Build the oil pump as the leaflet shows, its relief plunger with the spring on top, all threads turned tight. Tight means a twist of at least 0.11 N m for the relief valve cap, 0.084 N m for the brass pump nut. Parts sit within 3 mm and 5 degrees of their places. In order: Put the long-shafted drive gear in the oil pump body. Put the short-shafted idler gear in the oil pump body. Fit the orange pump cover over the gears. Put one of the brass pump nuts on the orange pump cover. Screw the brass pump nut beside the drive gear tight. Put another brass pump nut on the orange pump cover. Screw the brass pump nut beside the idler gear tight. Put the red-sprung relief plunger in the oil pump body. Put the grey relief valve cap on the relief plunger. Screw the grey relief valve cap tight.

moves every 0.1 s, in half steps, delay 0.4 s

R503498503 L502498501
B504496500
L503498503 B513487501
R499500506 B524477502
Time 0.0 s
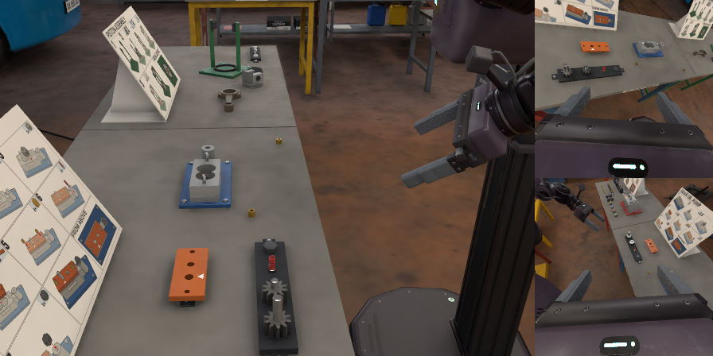C527 R545525527482559422402495520110e556517647 L552578423434561543533473590110e620471435

B530470503
B531469502
B525475502
B514487501
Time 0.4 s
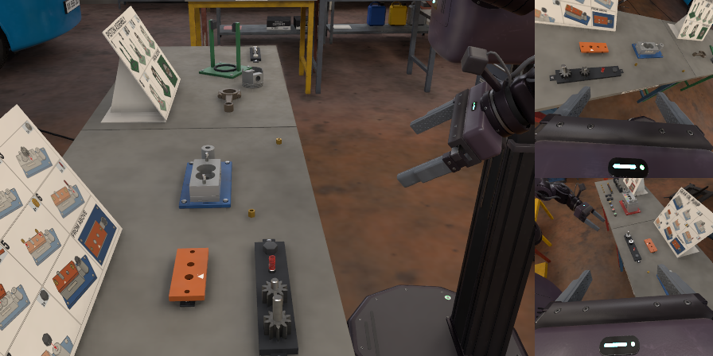C527 R543524529481560422402495519110e554517649 L550578425433561543533472590110e618471437

hold
hold
hold
hold
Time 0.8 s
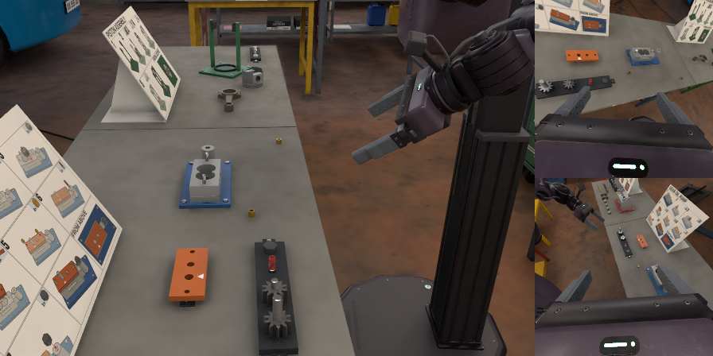C527 R528525545483559421402496519110e542518662 L536578441434562542532473591110e607471451

hold
hold
L501498503
hold
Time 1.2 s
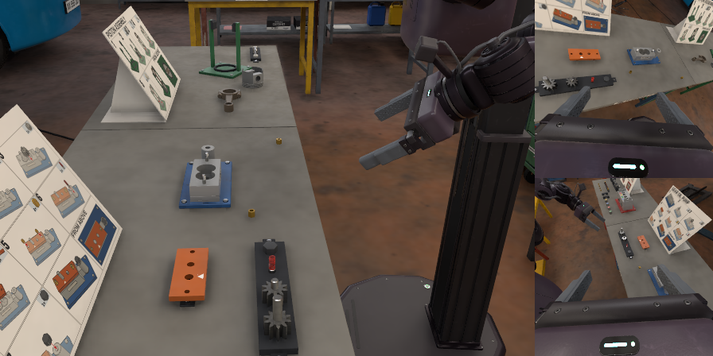C527 R532524540482560422402495518110e540517662 L540578437433561542532472591110e607471451

hold
R503500503500500500460 L502500496500500500460
R494512523502506496460 L486506487499494497460
R487526547505512494460 L470514473497488492460
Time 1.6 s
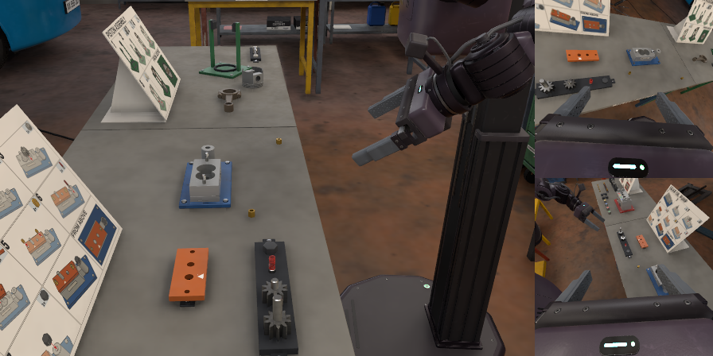C527 R530525543482559422402496519110e541517663 L537578439433562542532473591110e606471451

R483540567508518488500 L456522456495480487500
R479550580511524485460 L446530440492470483500
R475556588514530484460 L445534433489464482460
R474558591513534482500 L447534432489460482460
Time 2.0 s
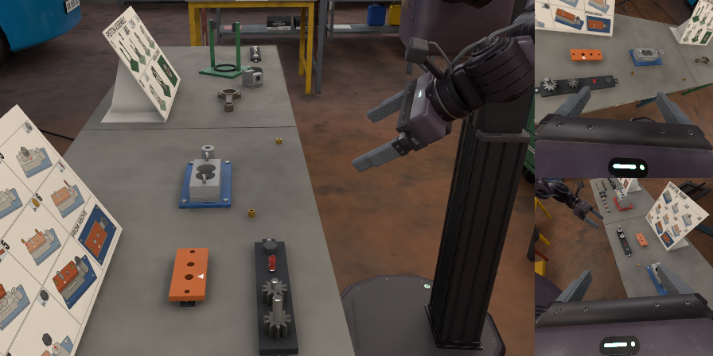C527 R529527545481561423402497522106e542518664 L536579436433563540529472592110e606472450

R475560594514538480500 L453534439489456482473
R475560594515542481500e559488535 L459534446488454483500
R474558596515546482500 L464532448487454485500
R474558596513548486500e550494521 L466534449486456487500
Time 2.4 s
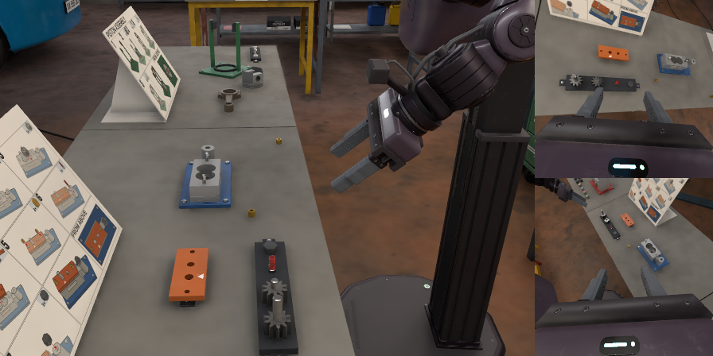C527 R524538563474569433409505541049e552522674 L523586423435573521504476597060e601474446

R476560597515548487500e543496517 L465540451485456489500e459532475
R474558596514550489500e538494513 L465548451486458492500e458548472
R474556596510552492500e533502509 L468560455488462492500
R474554596510552493500e528504506 L473564459489468495500
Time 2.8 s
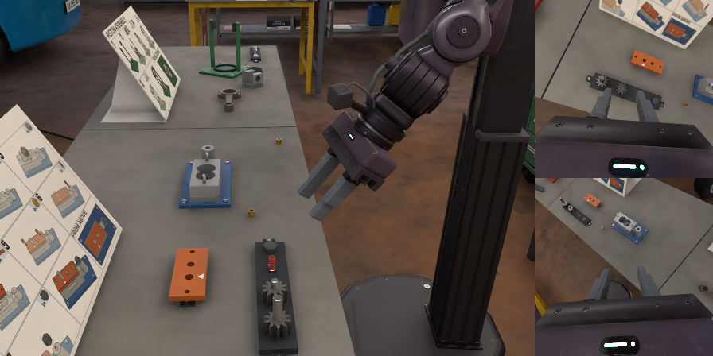C527 R518552584465580450429512569045e566522682 L513594411442581493469485594040e594477443

R476558597511552496500 L484564473490476498500
R476556597510552498500 L493554486492484499500
R476554597508550501500 L498538495496492498500
R476554597507548503500 L502526501
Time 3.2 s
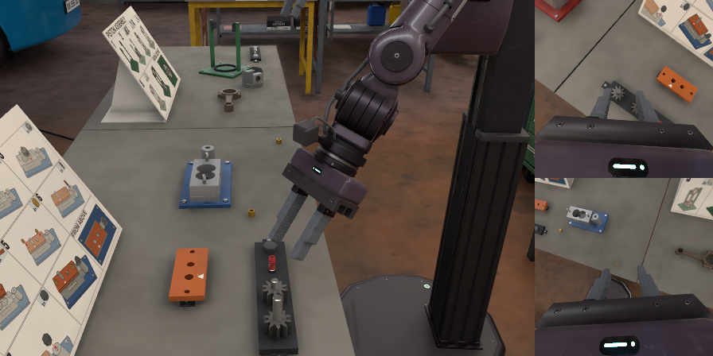C527 R512565605458586473461510592045e576522685 L505606400452583470442496581040e584487436

R476554597506546505500 L504512502
R477554595506544507500
R476552590506538507500
R478548582505532509500
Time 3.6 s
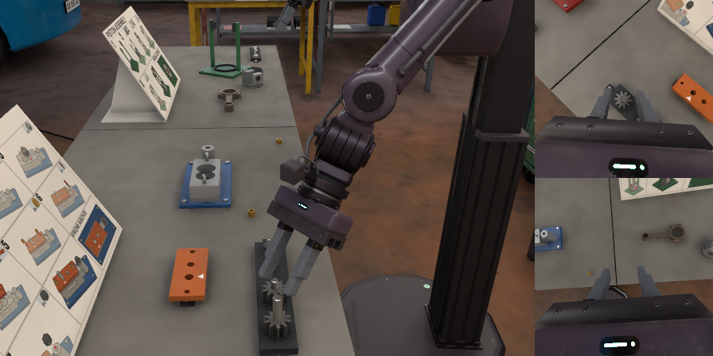C527 R506578626453588496499504600045e582524687 L503617397457582462434500575040e581500430

R483538567504522506500
R488526550502516505500
R495514526
R500504509501502503500
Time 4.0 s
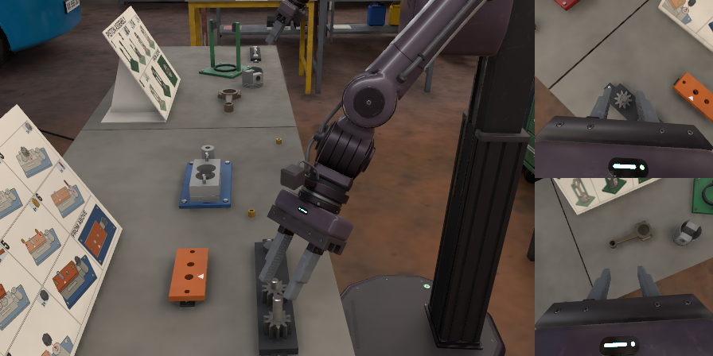C527 R501590646451586515530501595045e587526687 L503618397457582462434500575040e580502430

R502498501502500501500
hold
hold
hold
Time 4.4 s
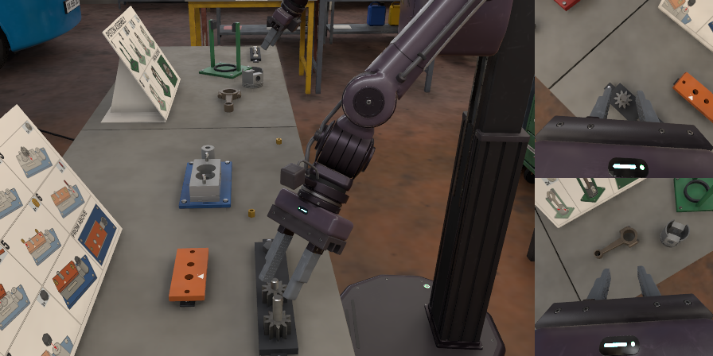C527 R499595655450584521540500592045e590527688 L503618397457582462434500575040e580502430

hold
L503496503
R504498502
L503496503
hold
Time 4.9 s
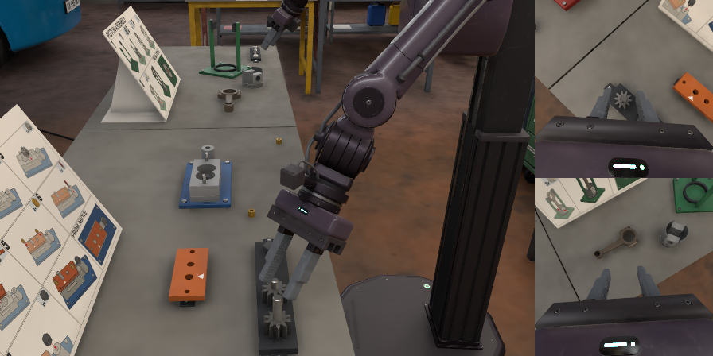C527 R499595655450584522540500592045e590527688 L503618397457582462434500575040e580502430

hold
hold
L500514500
L500530500
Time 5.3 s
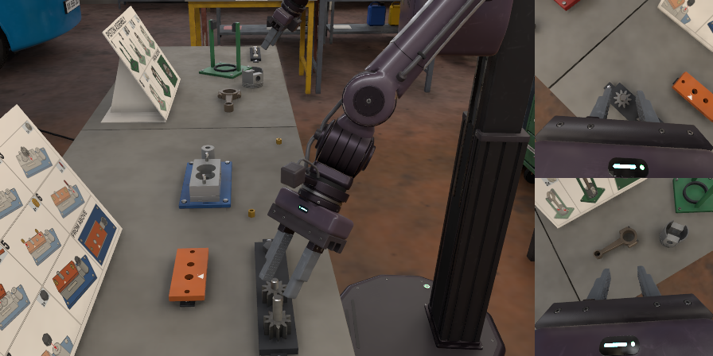C527 R499595655450584522539500592045e590527688 L503618397457582462434500575040e581502430

L500536500
L501532498499500502500
L502526501
L504520502
hold
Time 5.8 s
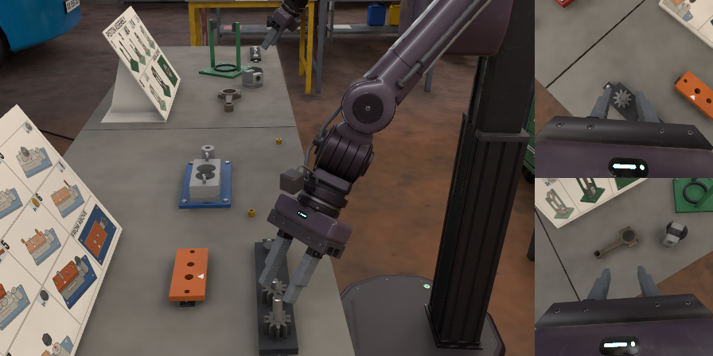C527 R499595655450584522539500592045e590527688 L503622397457582462434500575040e580505429

hold
L502498501
hold
L502498501500500500460
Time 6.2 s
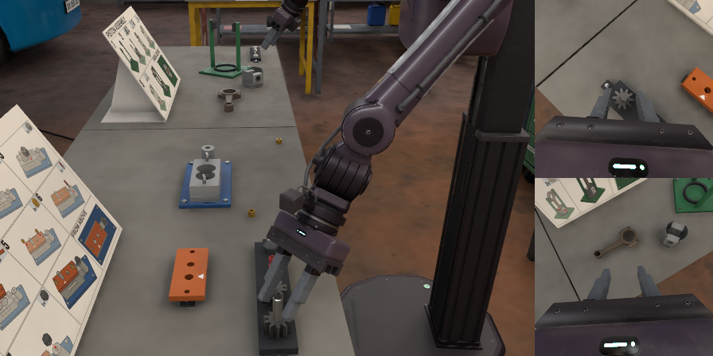C527 R499595655450584522539500592045e590527688 L503628397456582462434500575040e580511427

hold
hold
hold
hold
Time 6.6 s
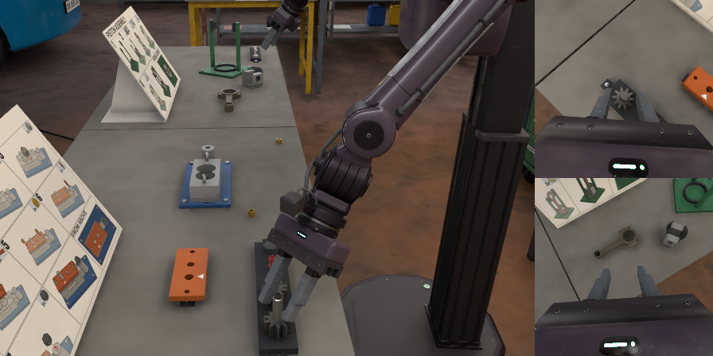C527 R499595655450584522540500592045e590527688 L503629397456582462434500575040e580512427

hold
hold
hold
L502494501
L501478503
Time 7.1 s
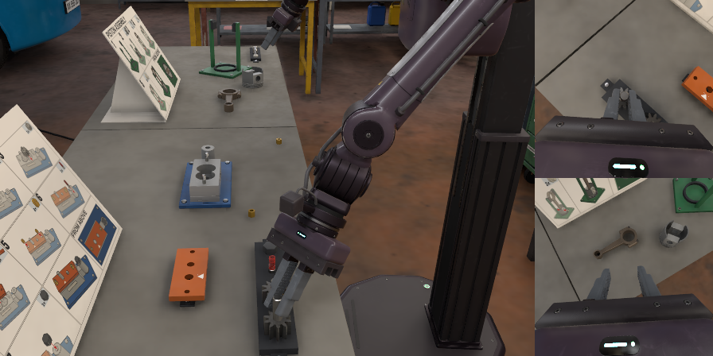C527 R499595655450584522539500592045e590527688 L503628397456582462434500575013e580512427

L499458506
L493440525500504500500
L487432549500508500500
L475442574499512502500
L469460591500516500500
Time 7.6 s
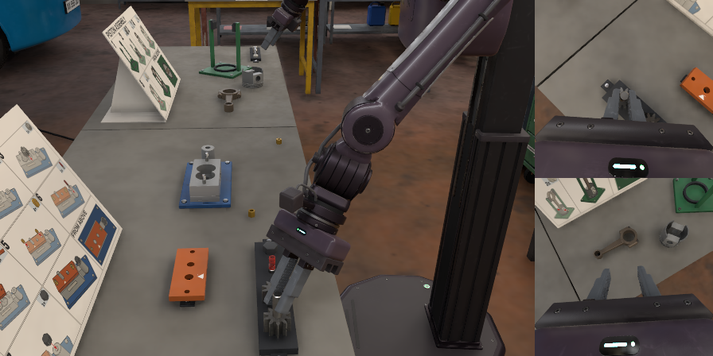C527 R499595655450584522539500592045e590527688 L502626397457582462434500575013e580510428

L465474601500518500500
L464482602500518500500
L463488604500518500500
L464492602500518500500e489552486
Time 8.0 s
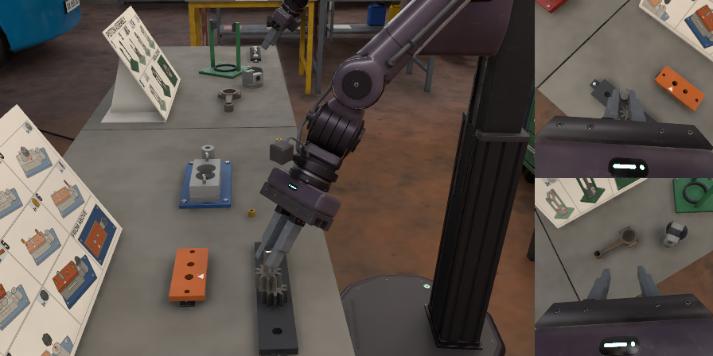C527 R499595655450584522540500592045e590527688 L498614410454581465440500580013e581500430

L467492597501516503500
L469492591501516503500
L474490581500514500500
L479492565500510500500e517666501
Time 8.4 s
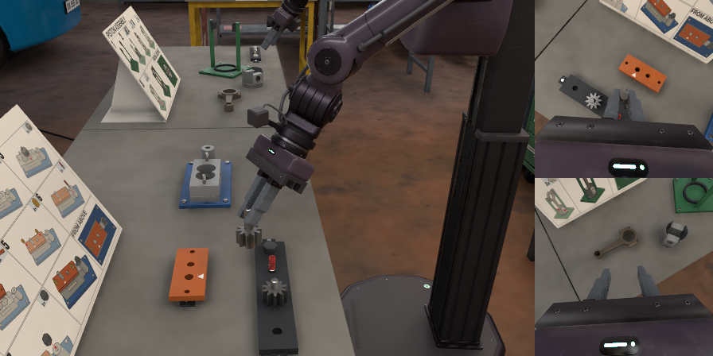C527 R499595655450584522539500592045e590527688 L490610432450582472451500587013e580504429

L481494562501510503500
L474490576501514503500
L469492591500516500500
L464490602500516500500
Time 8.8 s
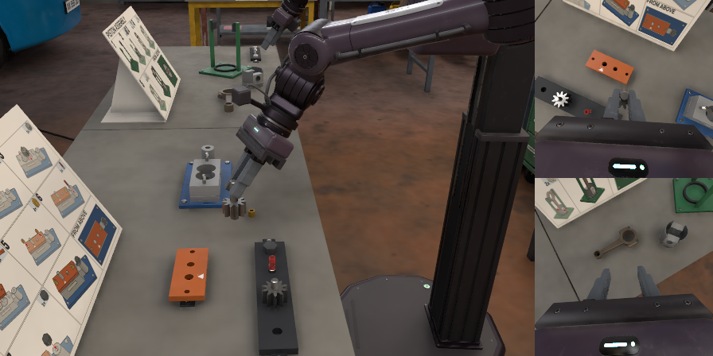C527 R499595655450584522539500592045e590527688 L484609451447582477461500592013e581526426

L463490606500516500500
L465490605499516502500
L465490605501516503500
L468496600502516501500e431526554
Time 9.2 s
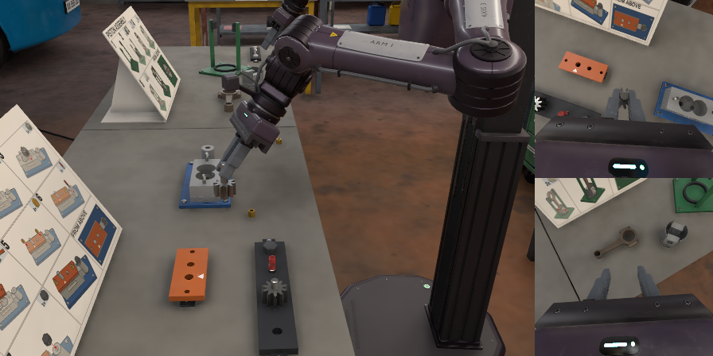C527 R499595655450584522539500592045e590527688 L478608469445582483471500596013e577552432

L472506591500514500500e440514545
L478518571500512500500
L487530549502508501500
L494534523
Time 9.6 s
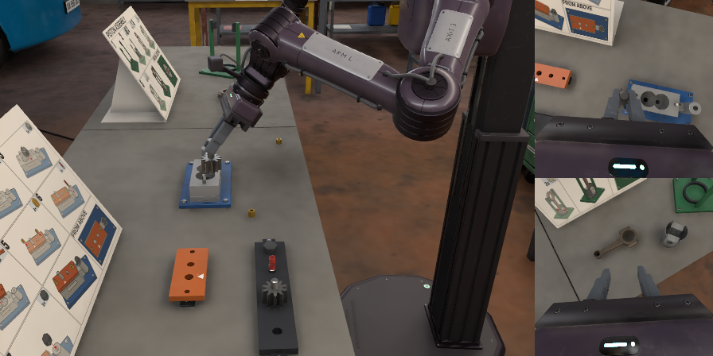C527 R499595655450584522540500592045e590527688 L469607493443581490483500599013e562567445

L500528504
L503518497
L503508497
hold
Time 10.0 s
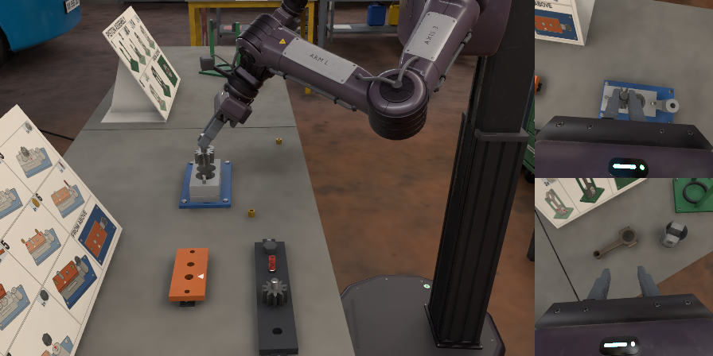C527 R499595655450584522540500592045e590527688 L464612507442582495490500600013e553570453

hold
L503496499
L503498497
L504506495
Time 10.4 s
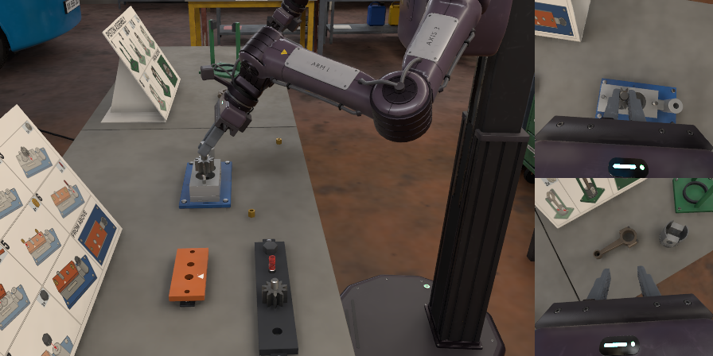C527 R499595655450584522539500592045e590527688 L464616507442581495490500600013e555570452

L504510495500502500500
L503508497
L503504499
L503504499
L503504499
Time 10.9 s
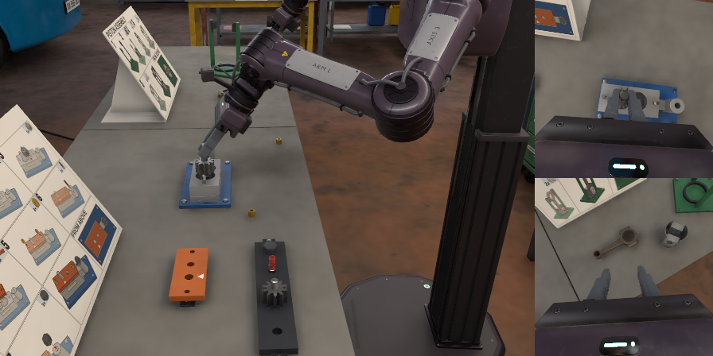C527 R499595655450584522539500592045e590527688 L465617507442581495490500600013e555570451

L503504499
L503502499
L503500499
hold
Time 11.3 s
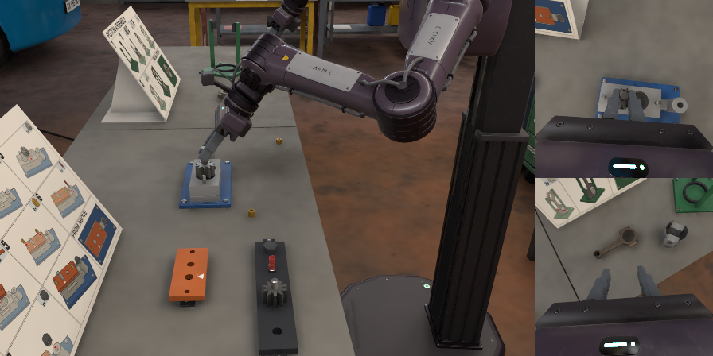C527 R499595655450584522539500592045e590527688 L464619506442581495491500600013e556570451

hold
hold
hold
hold
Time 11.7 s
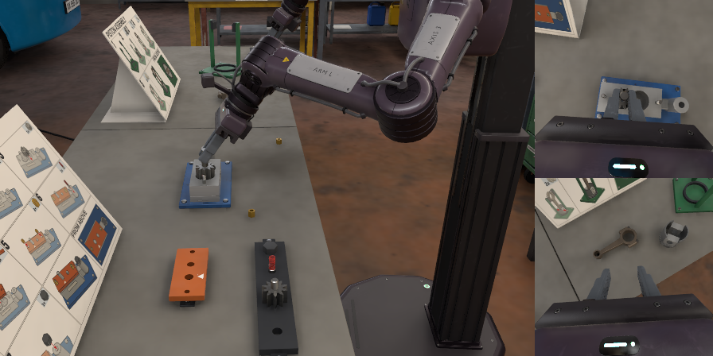C527 R499595655450584522539500592045e590527688 L465620507442582495491500600013e556570451

L502496496
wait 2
L503498499
hold
L503500499
L503504499
L503506499
L503506499
L503506499
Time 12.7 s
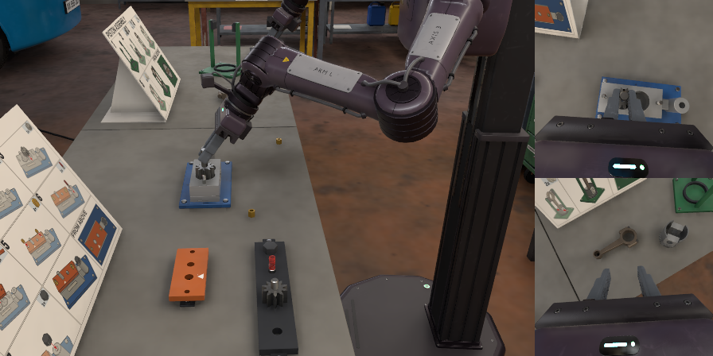C527 R499595655450584522539500592045e590527688 L464620506442581495491500600013e556570450

L503506499
L503508499
L503508499
L503506499
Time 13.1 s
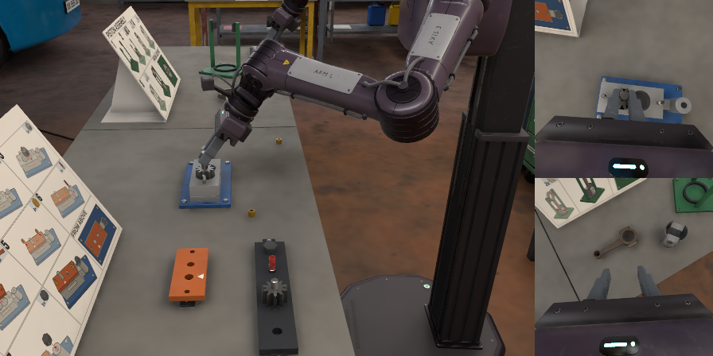C527 R499595655450584522539500592045e590527688 L464622506442582495491500600013e556570450

L503506499
L503506499
hold
hold
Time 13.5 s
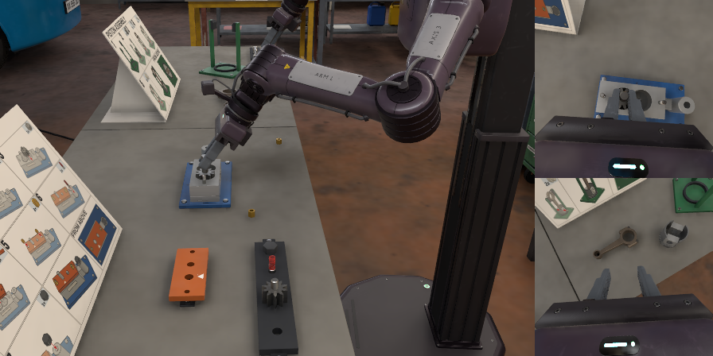C527 R499595655450584522539500592045e590527688 L464624506442582495491500600013e557570450

hold
L503498499500500500523
hold
hold
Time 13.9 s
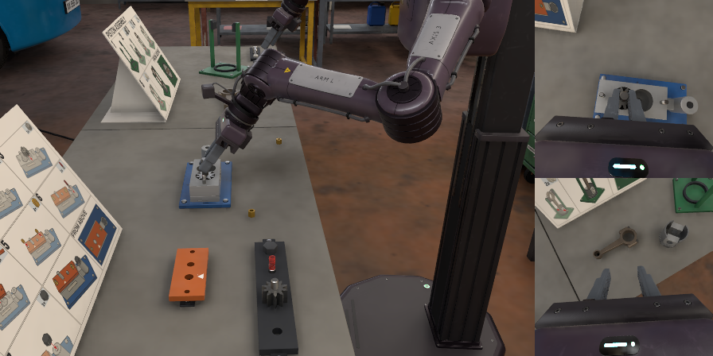C527 R499595655450584522539500592045e590527688 L464625506442582495491500600013e557570450

hold
hold
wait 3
L503490499
L503472499
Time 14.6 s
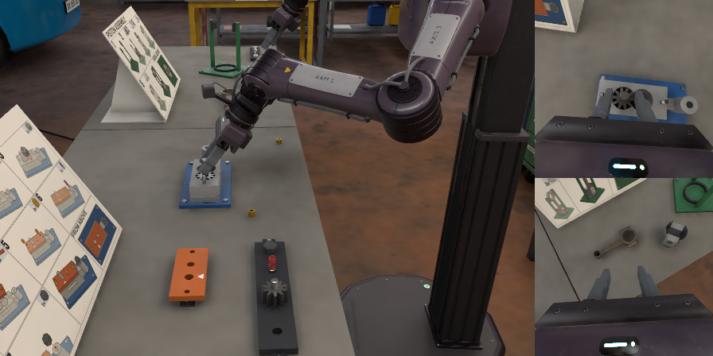C527 R499595655450584522539500592045e590527688 L465625506442581495491500600036e557570450

L503450493499498502500
L507432485500496500500
L517432464500492500500
L530452430500484500500
L541476406499480497500
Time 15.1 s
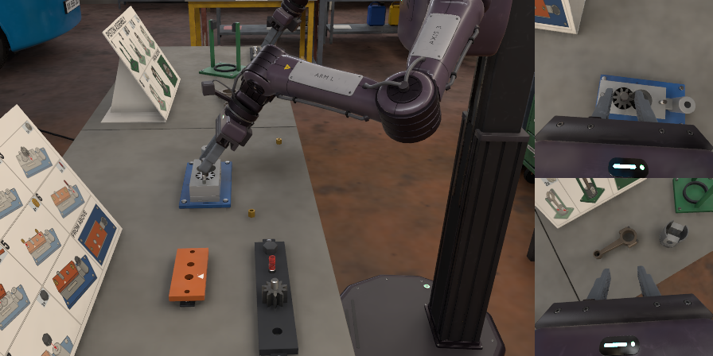C527 R499595655450584522539500592045e590527688 L465623506442582495491500600036e557570450

L545494397499478497500e549470454
L544502395500478500500e560462450
L543504396500478500500
L545504397501478498500
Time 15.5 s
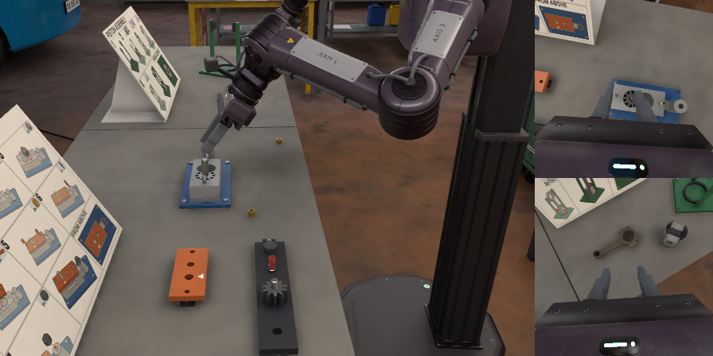C527 R499595655450584522539500592045e590527688 L468610498442581491484499599036e558567447

L545504397501478498500
L545504397500478500500
L545504397500476500500
L544502399500476500500
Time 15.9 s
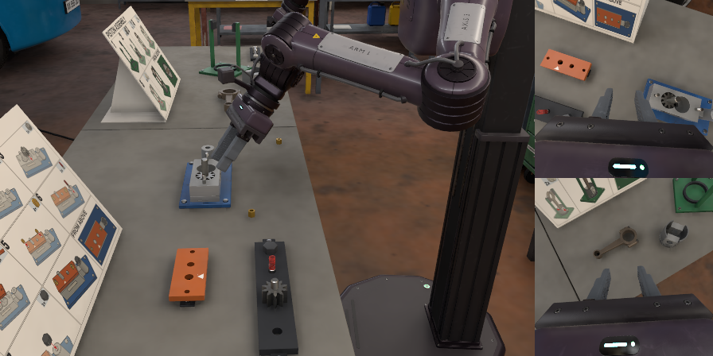C527 R499595655450584522539500592045e590527688 L477609475445581482468500595036e570558436

L545502402500478500500
L545504402498480499500
L546506400498478499500
L544514404500478500500
